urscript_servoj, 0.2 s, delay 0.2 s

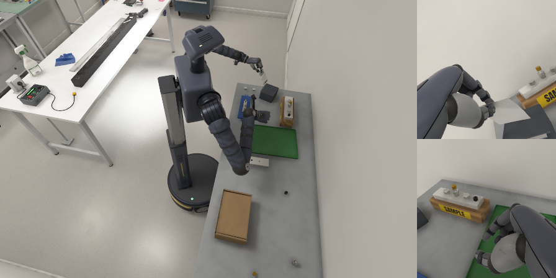R joints 20 37 -50 132 5 -73 100, 459 -57 1040, 23 60 -77, 93 -37 0, 9, tips 15 30 124, 15 64 125, 6 44 74, -10 40 66, -21 39 60. L joints 49 67 -73 77 9 34 67, 615 345 1054, 48 -50 -72, -59 43 -68, 0, tips 15 -42 123, 18 -52 125, 6 -45 63, -10 -43 56, -22 -41 51. Torso joints 839. Base. Camera -140 -924 2126, 16 57 -81, 97 -26 1
servoj([0.3541, 0.6432, -0.8730, 2.3056, 0.0815, -1.2763, 1.7519]) # right
rq_move(232) # right
set_thumb([0.015, 0.030, 0.124]) # right
set_index([0.015, 0.064, 0.125]) # right
set_middle([0.006, 0.044, 0.074]) # right
set_ring([-0.010, 0.040, 0.066]) # right
set_little([-0.021, 0.039, 0.060]) # right
servoj([0.8624, 1.1768, -1.2697, 1.3364, 0.1486, 0.5969, 1.1664]) # left
rq_move(255) # left
set_thumb([0.015, -0.042, 0.123]) # left
set_index([0.018, -0.052, 0.125]) # left
set_middle([0.006, -0.045, 0.063]) # left
set_ring([-0.010, -0.043, 0.056]) # left
set_little([-0.022, -0.041, 0.051]) # left
set_torso([0.839])
set_base([0.000, 0.000, 0.0000])

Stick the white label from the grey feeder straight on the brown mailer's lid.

servoj([0.3521, 0.6441, -0.8734, 2.3098, 0.0786, -1.2780, 1.7530]) # right
rq_move(231) # right
set_index([0.016, 0.064, 0.125]) # right
set_ring([-0.010, 0.041, 0.065]) # right
servoj([0.8596, 1.1806, -1.2676, 1.3423, 0.1514, 0.5954, 1.1631]) # left
set_thumb([0.019, -0.053, 0.119]) # left
set_index([0.019, -0.042, 0.120]) # left
set_ring([-0.010, -0.042, 0.056]) # left
set_little([-0.021, -0.041, 0.051]) # left
set_base([-0.059, 0.001, -0.0314])
